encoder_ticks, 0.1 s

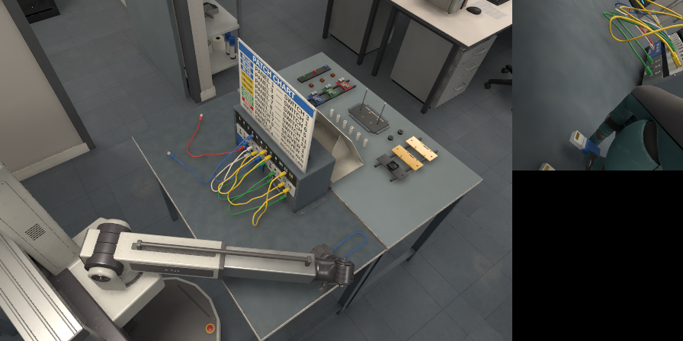R joints 51 83 268 37 -98 -136, 575 -473 35, 26 -4 -96, 17 98 0, 0, tips 14 38 121, 17 60 122, 7 32 75, -8 29 68, -17 31 58. Torso joints 704. Base. Camera -9 -665 1400, 44 40 -80, 67 -75 0
2627,2992,268,2468,933,504,0,14,38,121,17,60,122,7,32,75,-8,29,68,-17,31,58,704,0,0,2048

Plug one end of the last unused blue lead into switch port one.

2627,3008,267,2470,919,514,0,17,50,117,18,49,119,7,32,71,-8,29,64,-17,31,56,704,0,0,2048
